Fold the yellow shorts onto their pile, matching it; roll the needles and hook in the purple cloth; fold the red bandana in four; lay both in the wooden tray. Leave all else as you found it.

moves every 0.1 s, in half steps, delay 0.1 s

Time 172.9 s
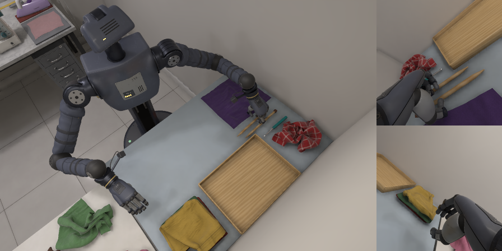C561 R437728291540586469568450447035t516522624i521572625m504572625r488572621l473575609e333736340 L567752396500600499434501575012t517473606i518433608m506457575r490459566l479461560e523736482

hold
L500502500
hold
hold
hold
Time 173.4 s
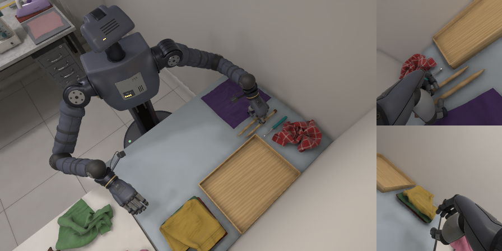C561 R437728291540586469568450447035t516522624i521572625m504572625r488572621l473575609e333736340 L568752396500600499434501575012t517473606i518433608m506457575r490459566l478461560e523736482

L500504503
L500508503
L500510503499500498500
L500514503498500497500
L500516503498500497500
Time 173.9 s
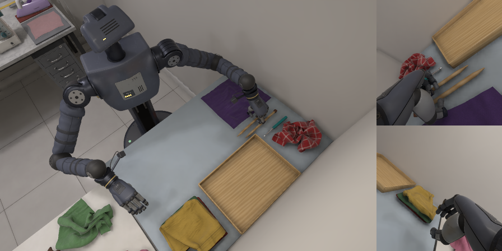C561 R437728291540586469568450447035t516522624i521572625m504572625r488572621l473575609e333736340 L568754396500600499434501575012t517473606i518433608m506457575r490459566l478461560e522737483

L498516501
L498516501499500498500
L500516500
L500512500
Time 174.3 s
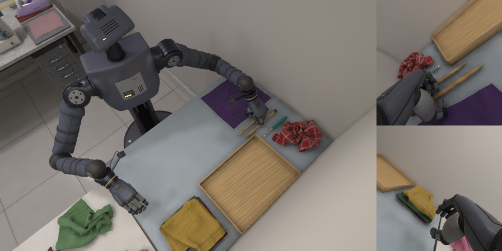C561 R437728291540586469568450447035t516522624i521572625m504572625r488572621l473575609e333736340 L567757397502600498435503576012t517473606i518433608m506457575r490459566l478461560e519739484

L500512500
hold
hold
Lt500496500i500504500
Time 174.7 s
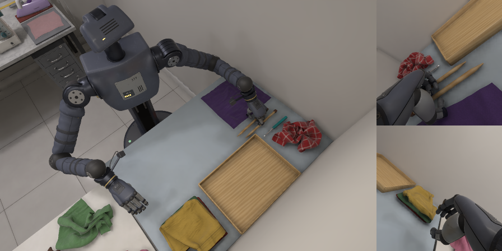C561 R437728291540586469568450447035t516522624i521572625m504572625r488572621l473575609e333736340 L568758397503600497435505575012t517473606i518434607m506457575r490459566l478461560e518740484

Lt500495500
Li500504500
Li500504501
Li500504501
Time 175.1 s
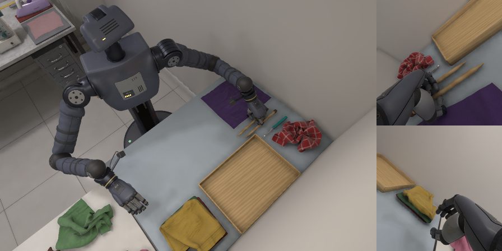C561 R437728291540586469568450447035t516522624i521572625m504572625r488572621l473575609e333736340 L568758396504600496435505575006t517468606i518437607m506457575r490459566l478461560e518740484

Lt500499500i500504501
Lt500498500i501505500
Lt500497500i501505500
Lt500496500i501505500
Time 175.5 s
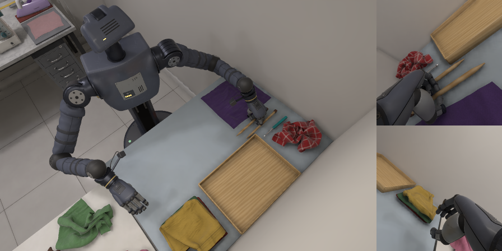C561 R437728291540586469568450447035t516522624i521572625m504572625r488572621l473575609e333736340 L568759397502600497435504575002t517467607i518442608m506457575r490459566l478461560e518740484

Lt500499499i500502499m500500499
Lt500497497i500503497m500500497r500500497l501500497
Lt501497497
Lt501495498i501505498m500500497
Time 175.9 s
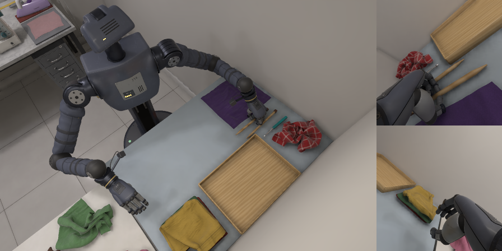C561 R437728291540586469568450447035t516522624i521572625m504572625r488572621l473575609e333736340 L568759397502600498435503576001t517466606i518443608m506457573r490459565l479461558e518740484

Lm500500497r500500497l500500497
Lm500500497
Lm500500497r499500497
Lm500500497r499500497l500499498
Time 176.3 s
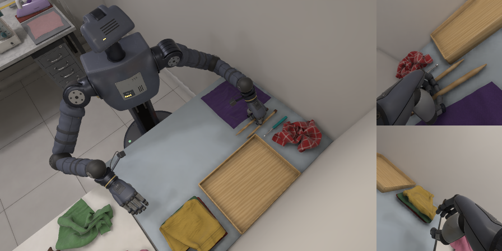C561 R437728291540586469568450447035t516522624i521572625m504572625r488572621l473575609e333736340 L568759397502600498435503576001t518466606i519444608m506457569r491459561l479461555e518740484

L500498500
L500492500m500500497r500499498
L500484500
L500480500m500499498r500499499l500499499
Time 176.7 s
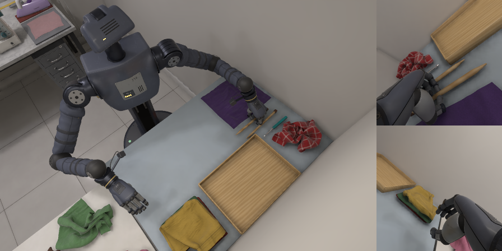C561 R437728291540586469568450447035t516522624i521572625m504572625r488572621l473575609e333736340 L568758397502600498435503576001t518466606i519444608m506457566r490459559l478460553e519740484

L500480500
L500480500
L500482500
hold
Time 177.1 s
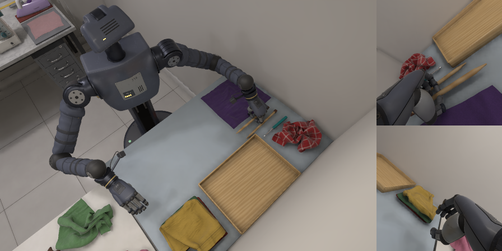C561 R437728291540586469568450447035t516522624i521572625m504572625r488572621l473575609e333736340 L568754397502600498435503576001t518466606i519444608m506456564r490458558l478459552e520738484

L500496500
hold
hold
L498498507
L495496516
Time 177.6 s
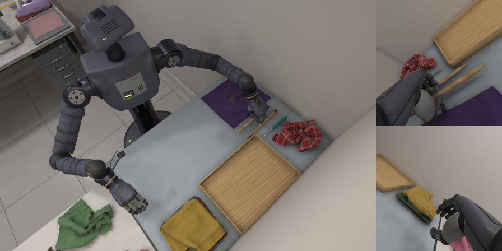C561 R437728291540586469568450447035t516522624i521572625m504572625r488572621l473575609e333736340 L568753397502600498435503575001t518466606i519444608m506456564r490458558l478459552e521738483

L490494527
L489492538500498500500
L486492545
L486494548
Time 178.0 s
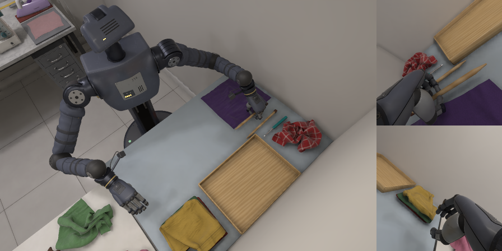C561 R437728291540586469568450447035t516522624i521572625m504572625r488572621l473575609e333736340 L566752402502600497434504575001t518466606i519444608m506456564r490458558l478459552e518738487

L484496549
L484500549
L482504550
L481506551
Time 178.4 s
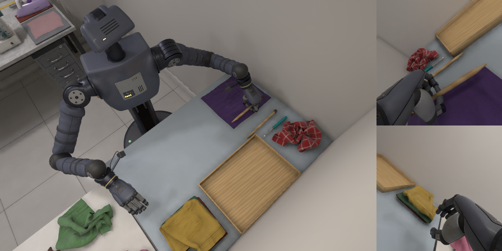C561 R437728291540586469568450447035t516522624i521572625m504572625r488572621l473575609e333736340 L562751413503600497434504575001t518466606i519444608m506456564r490458558l478459552e511741494

L481510549
L483512545
L488518534
L492526526
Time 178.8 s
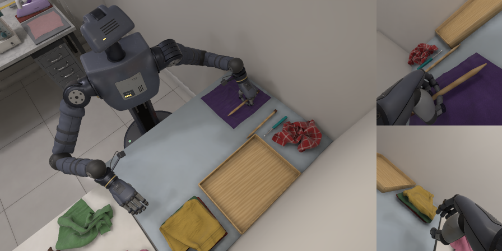C561 R437728291540586469568450447035t516522624i521572625m504572625r488572621l473575609e333736340 L558753423503600497434504575001t518466606i519444608m506456564r490458558l478459552e501743500

L496526515
L498518507500498500500
L498510501
hold
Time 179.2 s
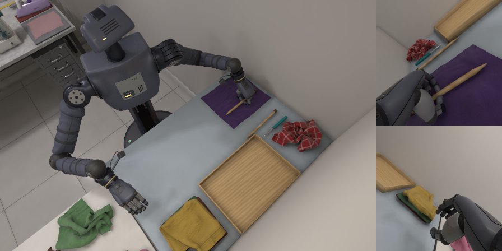C561 R437728291540586469568450447035t516522624i521572625m504572625r488572621l473575609e333736340 L557758427502600497433504575001t518466606i519444608m506456564r490458558l478459552e495745502

L500500500
hold
Lt500497499i500503498r500499499
Lt500499500i500501500r500499500
Lt500501500i500499500r500501500
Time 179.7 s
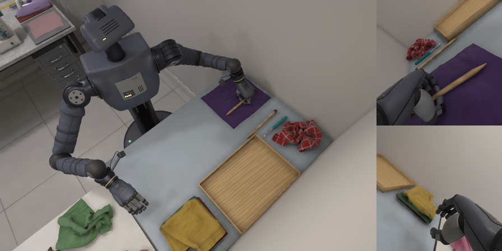C561 R437728291540586469568450447035t516522624i521572625m504572625r488572621l473575609e333736340 L557759427502600497433504574001t517466606i518444608m506456564r490458558l478459552e495745502

Lt500502500i500498500r500501500
Lt500504501i500497500
Lt500505501i500496500
Lt500506500i499492499m500501504r500500502l500501503
